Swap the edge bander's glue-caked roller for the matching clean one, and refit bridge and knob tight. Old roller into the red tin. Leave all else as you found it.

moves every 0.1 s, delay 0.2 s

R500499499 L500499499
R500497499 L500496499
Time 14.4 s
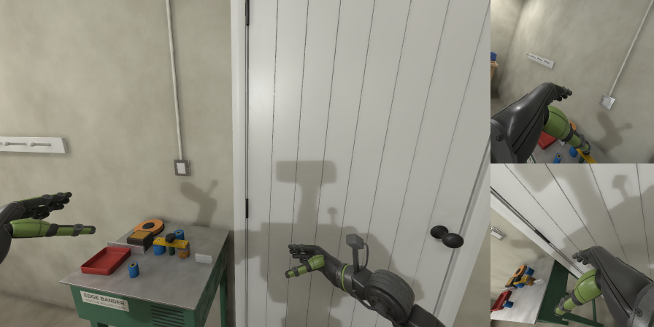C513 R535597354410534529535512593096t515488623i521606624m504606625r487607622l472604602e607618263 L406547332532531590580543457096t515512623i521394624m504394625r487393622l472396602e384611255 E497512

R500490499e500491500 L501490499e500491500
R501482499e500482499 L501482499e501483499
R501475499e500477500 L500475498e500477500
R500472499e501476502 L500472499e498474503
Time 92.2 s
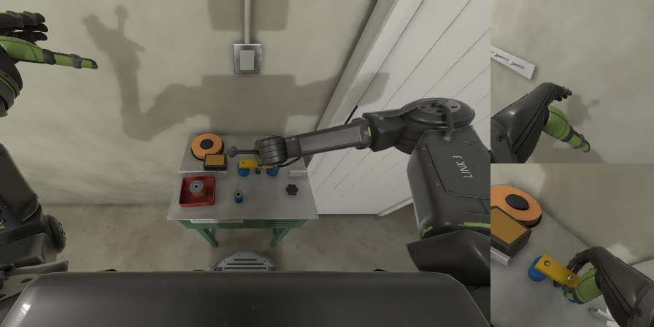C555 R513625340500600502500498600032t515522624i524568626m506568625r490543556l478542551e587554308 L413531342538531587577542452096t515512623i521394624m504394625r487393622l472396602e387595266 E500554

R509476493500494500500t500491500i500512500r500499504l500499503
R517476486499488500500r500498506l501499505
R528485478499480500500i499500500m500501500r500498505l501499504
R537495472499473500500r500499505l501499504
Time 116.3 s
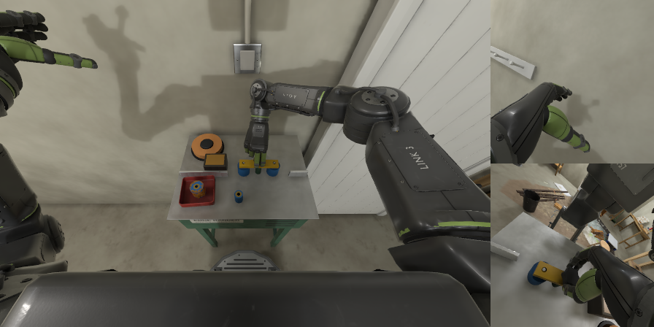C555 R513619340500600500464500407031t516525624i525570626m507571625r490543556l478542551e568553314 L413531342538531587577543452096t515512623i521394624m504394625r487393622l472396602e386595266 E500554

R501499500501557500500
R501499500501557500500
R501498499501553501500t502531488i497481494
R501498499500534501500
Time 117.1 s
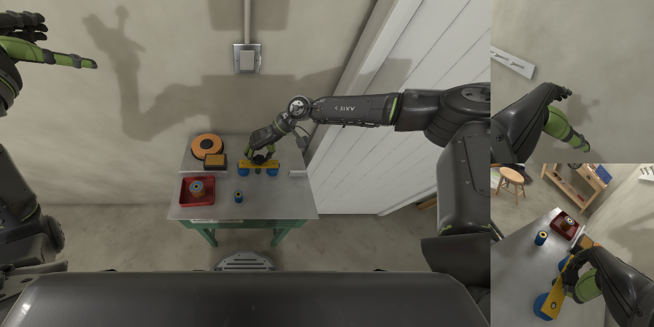C555 R513619340500600499400500493031t517525624i525570625m507571625r490543556l478542551e594545304 L413531342538531587577542452096t515512623i521394624m504394625r487393622l472396602e386595266 E500554

Rt500509498i499495499m500495499
R501498501501499500500t500499500i500501500m500501500
Rt500497500i500503500m501503500
R501499500500496500500t500496500i500505500m500505500
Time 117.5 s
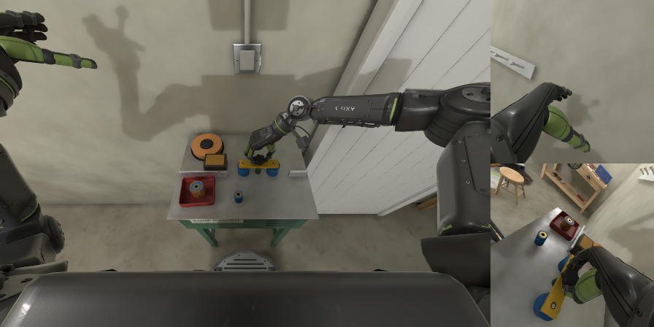C555 R513618340500600500400500492034t517522624i525571625m506572625r490543556l478542551e594545304 L413531342538531587577542452096t515512623i521394624m504394625r487393622l472396602e386595266 E500554

R501499500500481500500t498491500i499508500m500509500r500500503l501498502
R501499500500464500500i499508500m500506500r500499504l501497503
R500499500500453500500t498496500i499503500m500502500r500498507l500499504
R500499500500447501500r500499504l500499503
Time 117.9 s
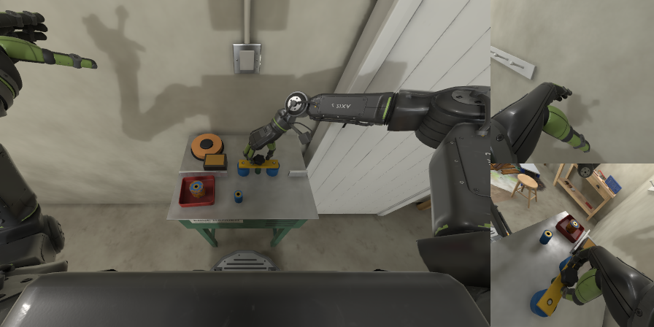C555 R513618341501600500406501465049t516515624i524579626m506579625r490542558l479540553e590549306 L413531342538531587577543452096t515512623i521394624m504394625r487393622l472396602e386595266 E500554

R500499500499445500500i500498500r500500504
R500499500499444500500r500500502l501500502
R500499499500444500500r500500502l501500502
R500499499500444500500r500500502
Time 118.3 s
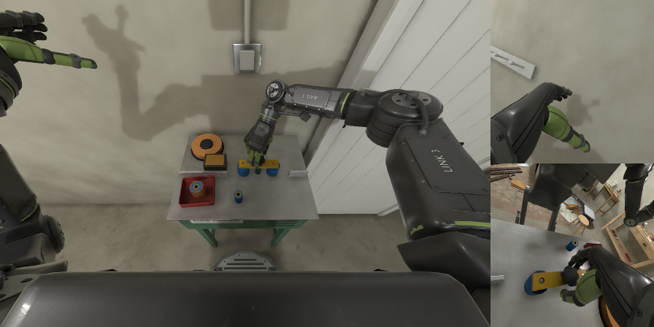C555 R513618341500600500461500408049t515515624i524579626m506578625r490541564l478539556e569554313 L413531342538531587577542452096t515512623i521394624m504394625r487393622l472396602e386595266 E500554

R501499500501445499500l500500502
R501498500501445499500r500499501l500500502
R500498499500445499500
R500499499500445500500e483484499
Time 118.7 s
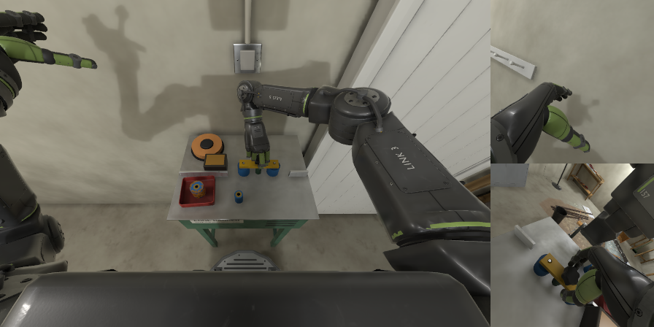C555 R513618341500600500551500414049t515515624i524578626m506579625r490540566l479539559e553552314 L413531342538531587577542452096t515512623i521394624m504394625r487393622l472396602e387595266 E500554

R501500499500445500500
R501499499500445500500
R500499498500445500500
R501499498500445500500
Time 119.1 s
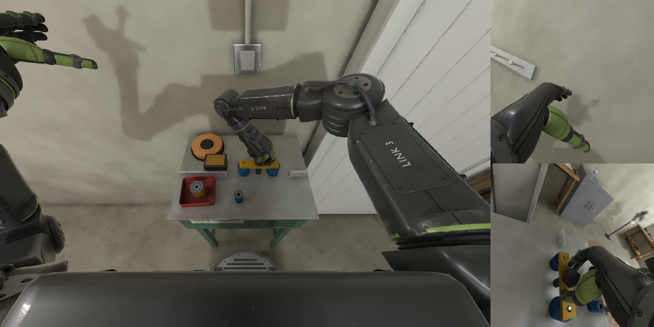C555 R513619341500600500598500480049t515515624i524578626m506579625r490540566l479539559e550545314 L413531342538531587577543452096t515512623i521394624m504394625r487393622l472396602e387595266 E500554

R501499497499445500500
R501499497499445500500
R501499497499445501500e531489497
R501499498500445501500e539496496
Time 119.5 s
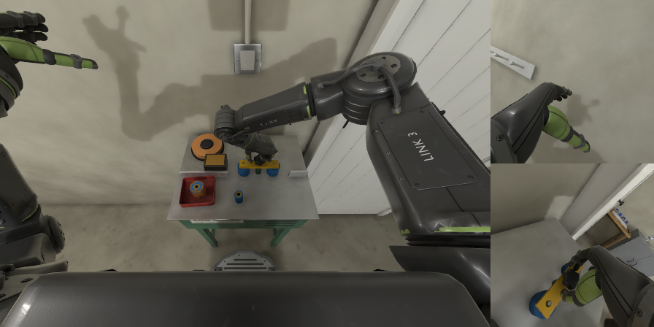C555 R513619341500600500587500550049t515515624i524578626m506579625r490540566l479539559e557537313 L413531342538531587577543452096t515512623i521394624m504394625r487393622l472396602e387595266 E500554

R501499498500445501500
R502499498500446500500
R502499498500446500500
R501499498500445501500
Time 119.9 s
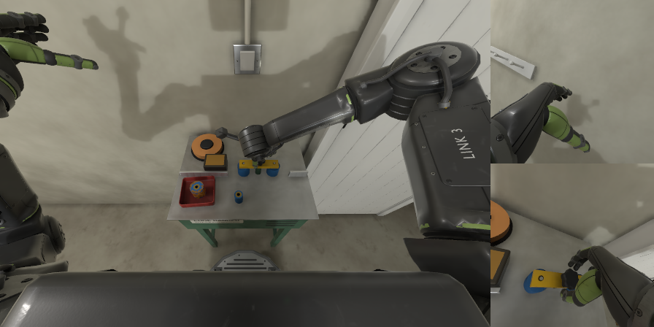C555 R512619340501600500511500599049t515515624i524578626m506579625r490540566l479539559e574534310 L413531342538531587577543452096t515512623i521394624m504394625r487393622l472396602e386595266 E500554

R502500499499445501500e537489482
R503500499499449501500
R502498501500468501500
R501497501501489501500
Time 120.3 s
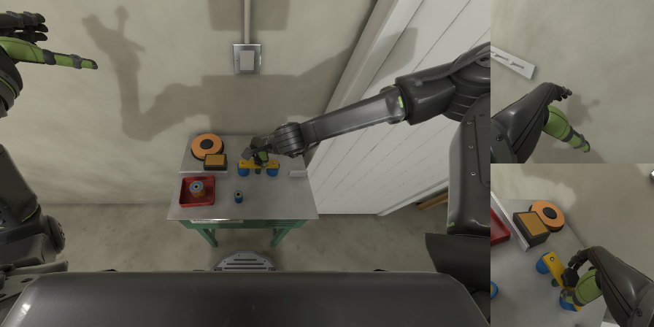C555 R513619339501600500439501579049t515515624i524578626m506579625r490540566l479539559e589529303 L413531342538531587577543452096t515512623i521394624m504394625r487393622l472396602e386595266 E500554

R500499500
hold
Rt500506500i500494500m500494500
Rt500512500i500488500m500488500
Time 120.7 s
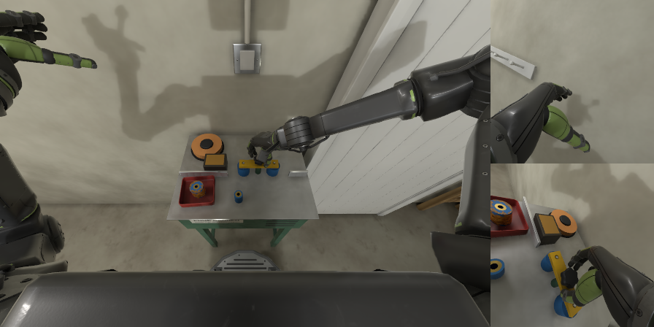C555 R513618340500600500436500577049t515515624i524578626m506579625r490540566l479539559e590528303 L413531342538531587577542452096t515512623i521394624m504394625r487393622l472396602e386595266 E500554

R501500499500501500500t500512500m500488500e502505501
R501499499500502500500t500504499i500499499m500499499e503509501
R501499500500502500500t502520495i499494498m500495497r500501498l500500498e505507500
Rt504535487i498486495m499487493r500500497e504508500
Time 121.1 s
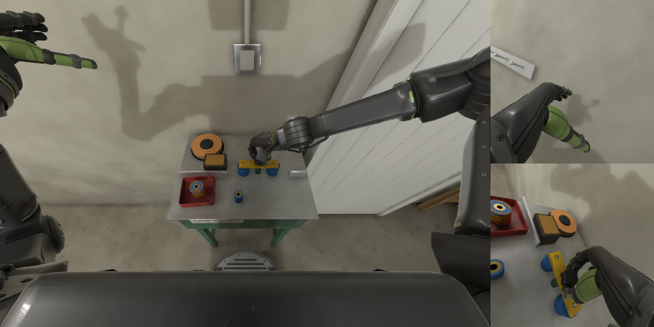C555 R513618340500600500437500578036t515520625i524570626m506570626r490540566l479539559e591530303 L413531342538531587577543452096t515512623i521394624m504394625r487393622l472396602e386595266 E500554

R501499500500504500500t505541484i497482495m499483493l501500497
R500499500500516500500t504539484i497482494r500500497e503516503
R500498501501530500500t504541483i497478493m500480492r500500497l501501498
R500498502501544500500r500500497l501501498
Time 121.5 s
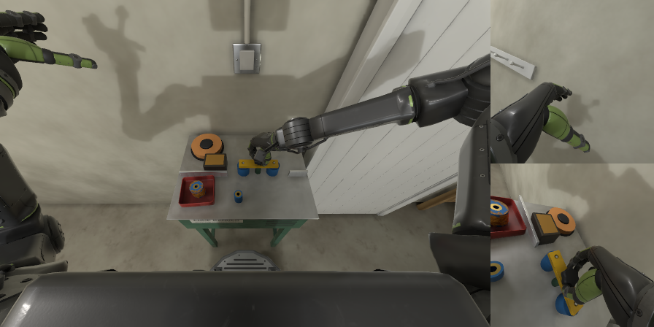C554 R513619340500600499446501584032t515523624i524570625m506570624r490540563l479539556e592534303 L413531342538531587577543452096t515512623i521394624m504394625r487393622l472396602e386595266 E500554

R499498502501552500500r500500497l500500498
R500498502501555499500t505541483i497480494m499481493l500500498e454509519
R500498502501556499500t507539484i497482494m499482493r500501497l500500498
R500498502502556499500t507537486i497483495m499483494l500501498
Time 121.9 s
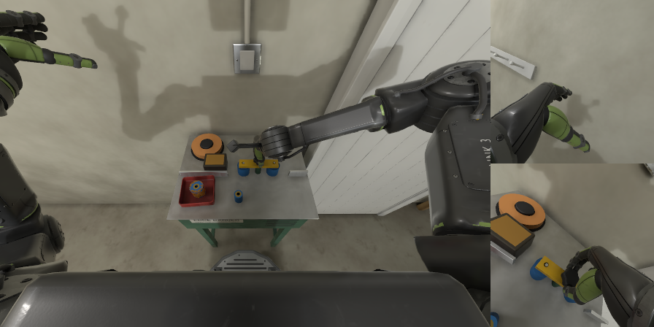C554 R512619340500600499514501599031t512523624i525568625m507570624r491540559l479540554e580540310 L413531342538531587577542452096t515512623i521394624m504394625r487393622l472396602e386595266 E500554

R501498502502556499500t508534488i497485496m499484495e454510509
R501498503501557499500t508532489i497487496m499485495r499501499l500501499
R501498502501556499500t508530490m499486495r499501499l500501499e464507503
R501498502501556500500t508528492i498488497m499487496e468502501
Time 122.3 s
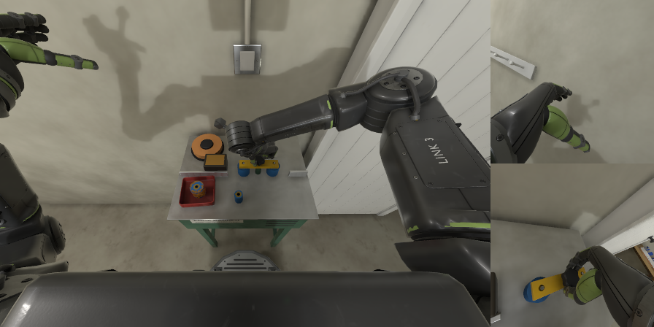C554 R512619340500600499588500547032t512523624i524569625m506570625r490541557l479541552e562545315 L413531342538531587577543452096t515512623i521394624m504394625r487393622l472396602e387595266 E500554

R501498502501556499500r500501499l500501499e471499499
R501498502501556499500t508529490i498486496m500486495r500502499e475501499
R501498502501556500500
R501498502501556500500t507529490i498485495m500484494
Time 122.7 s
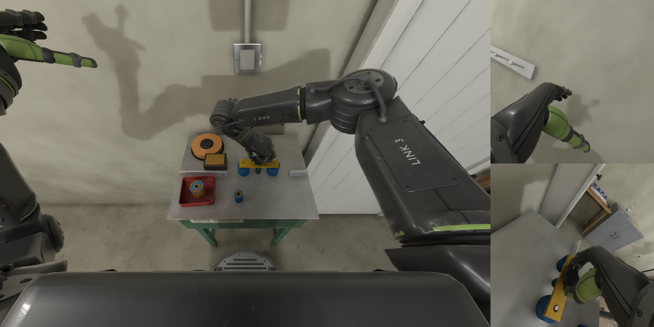C555 R513619340500600499597500477031t514524624i524570625m505571625r490543556l478542551e550546315 L413531342538531587577542452096t515512623i521394624m504394625r487393622l472396602e386595266 E500554

R502498502501556500500t506531489i498482495m500481493
R502498502502557500500t506533487i497480494m500480492
R502498501502557500500t505534487
R502498501501556500500t505533487
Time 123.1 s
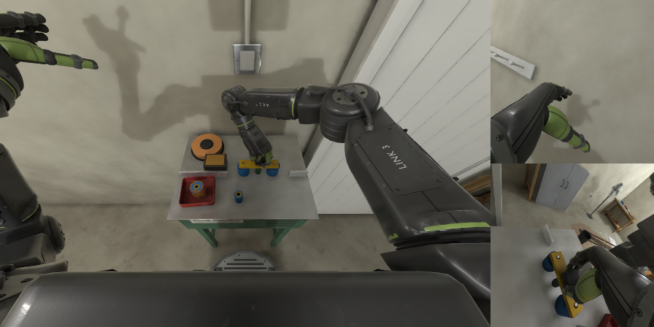C554 R513619341500600500539500408030t516526624i524570625m506571625r490543556l478542551e551553315 L413531342538531587577543452096t515512623i521394624m504394625r487393622l472396602e387595266 E500554

R502498501501556500500
R501499501501556500500
R501499501501556500500t504532488
R501499500501557500500
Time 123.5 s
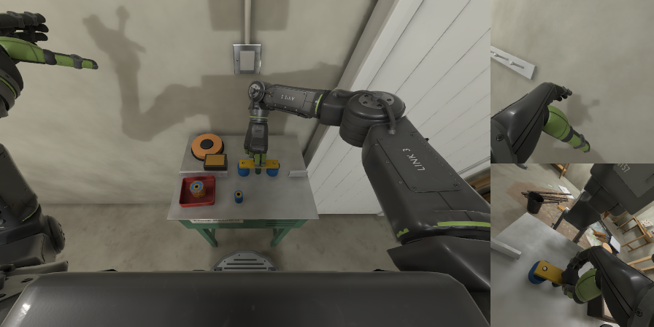C555 R513619340501600500459500409030t517525624i524571625m506571625r490543556l478542551e567555314 L413531342538531587577543452096t515512623i521394624m504394625r487393622l472396602e386595266 E500554

R501499500501557500500t502531488i498480494m500482493
R501499500501557501500
R501499500501553501500t501531488i497481494
R501498500501533501500
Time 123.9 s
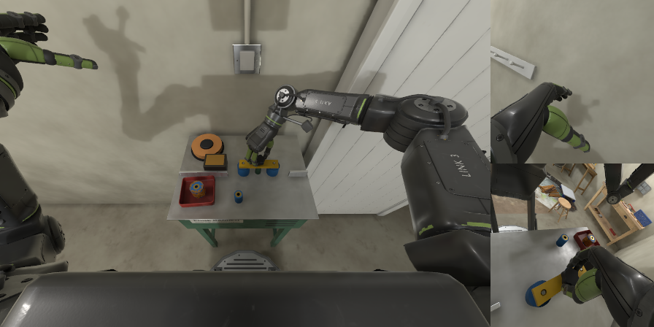C555 R513619340501600500405500469030t518525624i525570625m507571625r490543556l478542551e589553307 L413531342538531587577543452096t515512623i521394624m504394625r487393622l472396602e386595266 E500554

R500498500501513501500t501530489i497483495m499483494
hold
Rt501532489
Rt501524493i497487497m499487496
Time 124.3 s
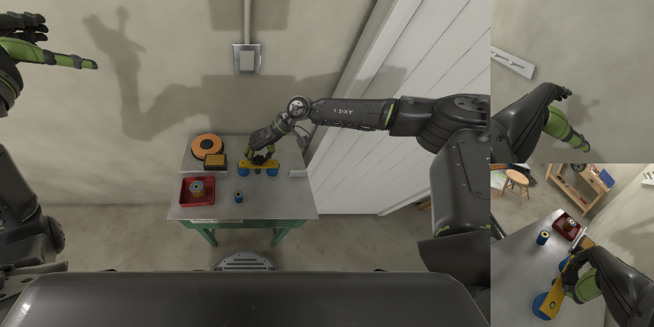C555 R513619340500600500401500489030t517524624i525569625m506570625r490543556l478542551e595550304 L413531342538531587577542452096t515512623i521394624m504394625r487393622l472396602e386595266 E500554

R501499501500499500500t500508498i499496499m500495499
Rt500499500i500501500m500501500
R501499501501499500500t500497500i500503500m501503500
R501499501501496500500t500496500i500505500m500505500
R501499501500483500500t498491500i499509500m500509500r500498504l500498504
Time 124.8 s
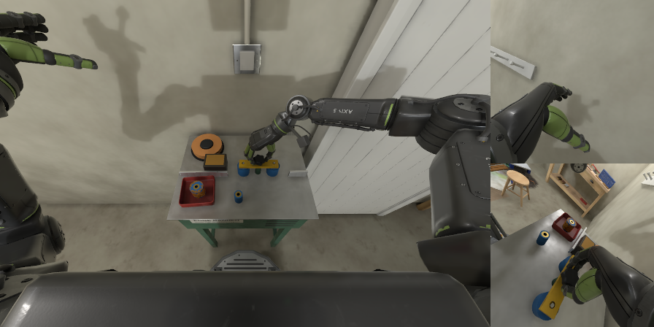C555 R513619340500600500401500488034t517522624i525571625m506572625r490543556l478542551e595550304 L413531342538531587577542452096t515512623i521394624m504394625r487393622l472396602e386595266 E500554

R501499500500469500500i499508500m500506500r500499503l500499503
R500499500500456500500t498496500i499504500m500502500r500498507l501498506
R500499500500449500500t499500500i499500500r500499504l500499503
R500499500500445500500i500498500r500500504l500500503
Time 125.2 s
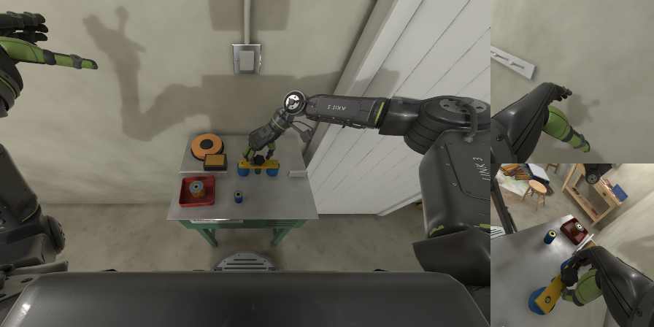C555 R513619341500600500410500456051t516514624i524580625m506579625r490542559l478541554e586554308 L413531342538531587577543452096t515512623i521394624m504394625r487393622l472396602e386595266 E500554

R500498500500444500500r500500502l500500502
R500498500500445500500i500499500r500500502
R500499499500444499500r500500502
R501499499500444499500r500500502l501500501
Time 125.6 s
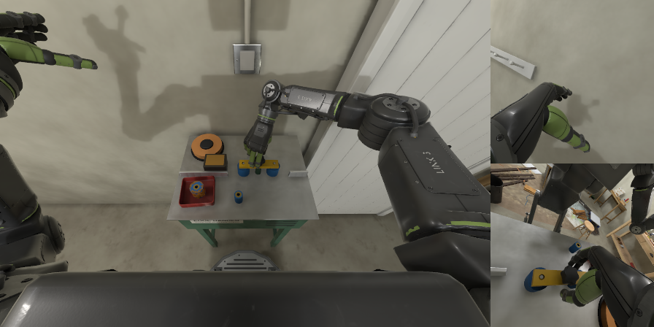C555 R513619341499600500470500405049t515515624i524579625m506578625r490541564l478540558e565556314 L413531342538531587577542452096t515512623i521394624m504394625r487393622l472396602e386595265 E500554

R501498500500445499500r500499501
R500498500500445500500r500499501e475485499
R500499499500444500500l500499501
R501499499500445500500
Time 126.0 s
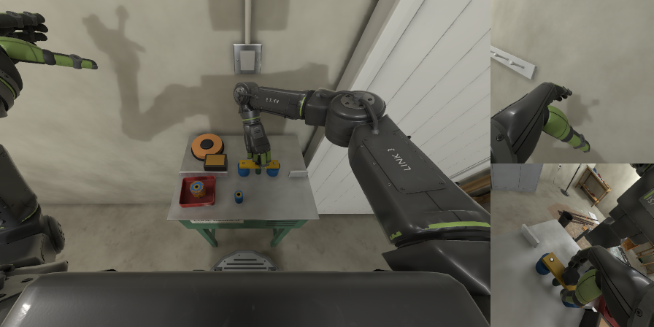C555 R513619341500600500560500420049t515515624i524579625m506578625r490541566l479540559e550552314 L413531342538531587577542452096t515512623i521394624m504394625r487393622l472396602e387595266 E500554

R501499499500445500500e497477499
R501499498500445500500
R500499497500446500500
R501499498500445500500
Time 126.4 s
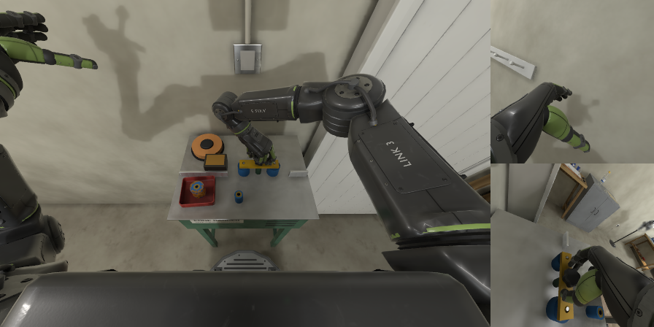C555 R513619341500600500600500490049t515515624i524579625m506578625r490540566l478539560e550543314 L413531342538531587577543452096t515512623i521394624m504394625r487393622l472396602e387595266 E500554

R501499498499445501500e525485498
R501499497499445501500
R501500497500445500500e540498496
R501500498500445500500e548505494
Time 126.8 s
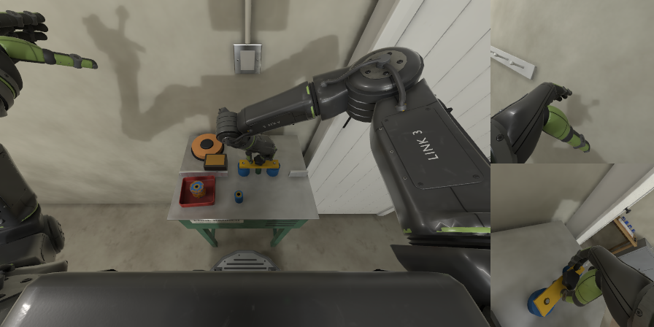C555 R512619340500600500574500567049t515515624i524579625m506578625r490540566l478539560e561535313 L413531342538531587577543452096t515512623i521394624m504394625r487393622l472396602e387595266 E500554

R501499498500446501500
R502498498500445501500
R502499498500446500500
R502499499500447500500
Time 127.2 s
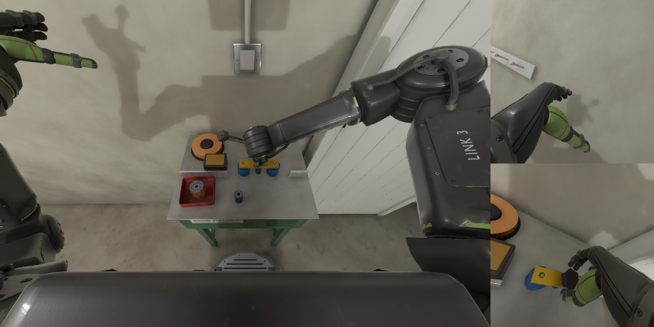C555 R512619340500600500511500599049t515515624i524579625m506578625r490540566l478539560e581535309 L413531342538531587577543452096t515512623i521394624m504394625r487393622l472396602e386595266 E500554

R502500499499449501500e524485485
R502499501500467501500
R501498502500488501500
hold
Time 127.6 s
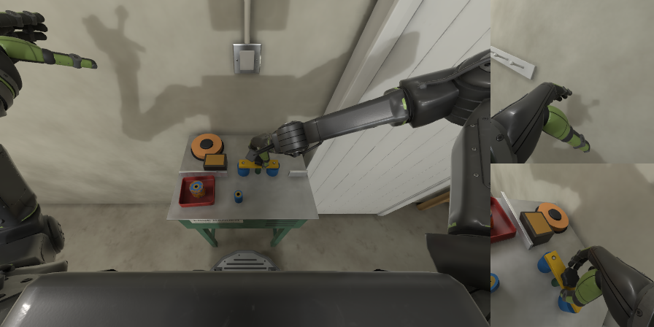C555 R513619340501600500439500580049t515515624i524579625m506578625r490540566l478539560e590530303 L413531342538531587577543452096t515512623i521394624m504394625r487393622l472396602e386595266 E500554

hold
Rt500505500i500495500m500495500
R501498499500502501500e504507500
Ri500495500m500495500e506511500
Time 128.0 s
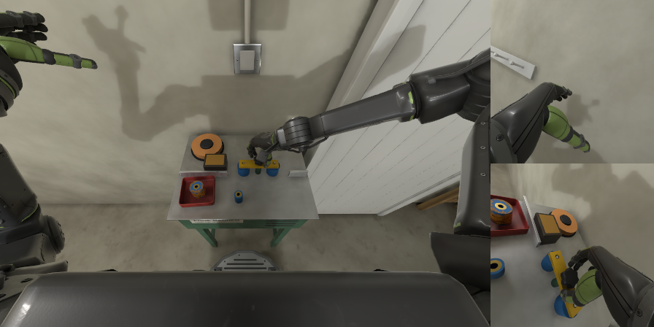C555 R513619340500600500436500577048t515515624i524578625m506578625r490540566l478539560e591529303 L413531342538531587577542452096t515512623i521394624m504394625r487393622l472396602e386595266 E500554

R501499499500502500500t500504500i500495500m500495500
Rt499500500i500495500m500495500
R500499499501502500500t500499500i500495500m500495500
R501500499500509500500t500501500i500499500m500499500
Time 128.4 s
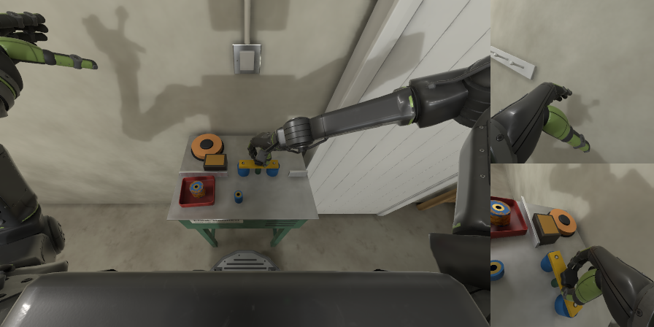C555 R513619340500600500438500578037t515519624i524571626m506571625r490540566l478539560e592532303 L413531342538531587577543452096t515512623i521394624m504394625r487393622l472396602e386595266 E500554

R501500499500518500500t501518496i499493498m500494497r500500499l500501499
R501499499500533500500t503534490i498485495m499486494r500500497l501500497
R501499500500547499500t504537487i498482494m499483493l501501497
R500499501501554499500t503530490i498484495m499485494r500500497
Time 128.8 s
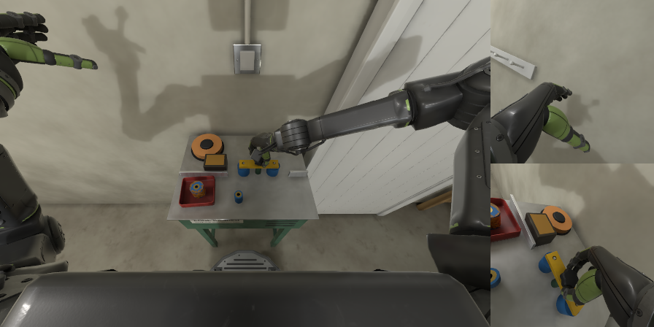C555 R513619340500600499463500593032t515522624i524569625m506569625r490540565l478539558e590536305 L413531342538531587577542452096t515512623i521394624m504394625r487393622l472396602e386595266 E500554

R500498501501556499500t504534488i497483495m500484493r500500497l501501497
R500498501501556500500t505538485i497481494m500482492e454508514
R500498501501555499500t505540484m500481492r500500497
R500498501501556499500t506540484m499481492r500500497l500500498e457510508
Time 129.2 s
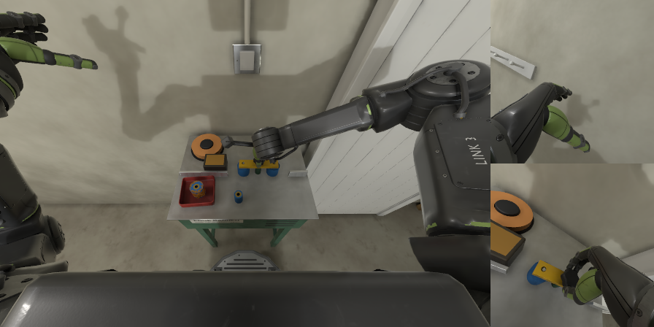C555 R512619340499600500542501591031t514522624i524568625m506568625r490540561l479540555e573541312 L413531342538531587577543452096t515512623i521394624m504394625r487393622l472396602e386595266 E500554

R500498502501556500500l500500498
R501498502500556500500t508539484m499480491r500501497l500500498e467511503
R501498501500555500500e468503501
R501498501501555499500e472498499
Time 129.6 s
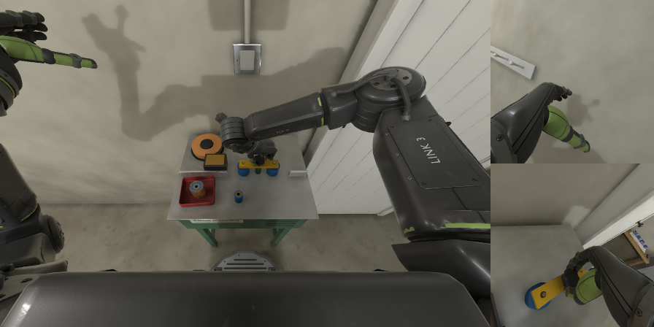C555 R512619340500600500592500540030t511523624i524567625m506569625r490540559l479540553e557546315 L413531342538531587577542452096t515512623i521394624m504394625r487393622l472396602e386595266 E500554

R500498502501555500500t510539484r499501499l500501499e479503499
R500498502501556500500
R501497502501556501500t511537484i496480493m498478490r499501499
R501498502501556501500
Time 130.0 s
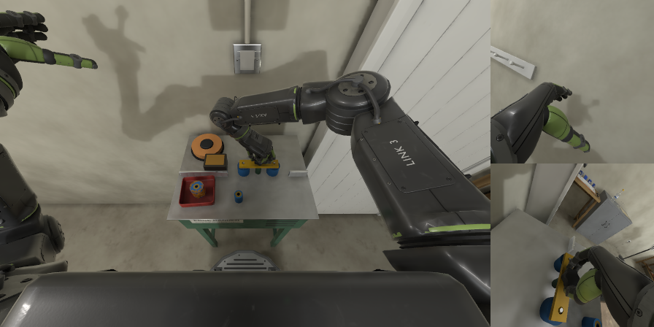C554 R513619340501600500587499450030t512525623i525569625m507570625r490542557l479541551e549548315 L413531342538531587577543452096t515512623i521394624m504394625r487393622l472396602e386595266 E500554

R501498503501556500500
R502498502501556500500t506536485i497477492r500501499l500501500
R502498502502556501500e535502499
R502498502502557501500
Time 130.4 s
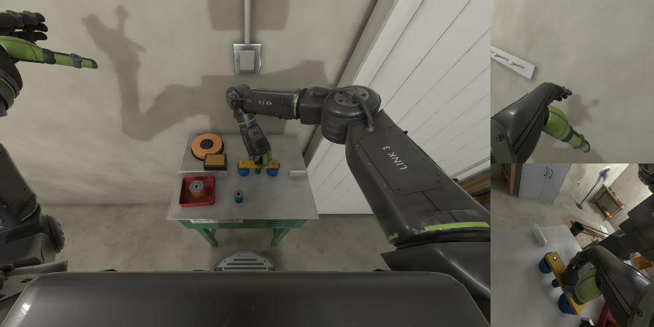C555 R513619340501600499533499406030t518525623i523571625m505570625r490542556l478541551e554554315 L413531342538531587577543452096t515512623i521394624m504394625r487393622l472396602e386595266 E500554

R502498501501557501500
R502498501501557501500t502535485m501479491
R502498501502557501500
R501498501502557501500
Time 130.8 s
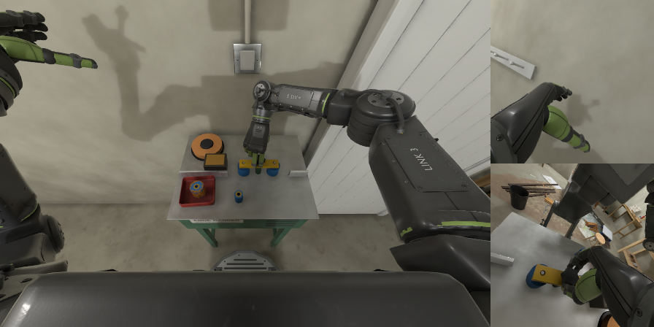C555 R513619340501600499452500412030t516525623i524570625m505570625r490543556l478542551e575554312 L413531342538531587577543452096t515512623i521394624m504394625r487393622l472396602e386595266 E500554

R501498501502556501500
R501498502501552501500t510537485i496479493m498478491
R501498502501548500500
R501498502502537500500
